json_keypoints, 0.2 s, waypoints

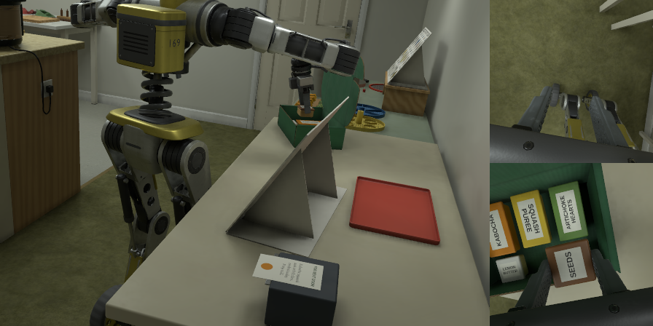R 443 -262 128, 16 -18 -97, -75 -67 0, 51. L 325 252 161, 11 -14 -98, 1 -99 14, 50. Base. Camera -1111 -975 542, 80 48 -36, 54 -83 10
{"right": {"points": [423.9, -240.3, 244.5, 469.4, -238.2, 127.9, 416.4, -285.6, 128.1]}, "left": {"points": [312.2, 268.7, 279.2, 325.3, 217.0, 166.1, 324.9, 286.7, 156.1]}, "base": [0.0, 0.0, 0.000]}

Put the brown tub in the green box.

{"right": {"points": [419.3, -236.1, 210.0, 462.2, -236.2, 93.5, 414.5, -279.0, 93.6]}, "left": {"points": [312.6, 269.5, 279.0, 325.2, 217.5, 166.0, 325.4, 287.3, 155.9]}}
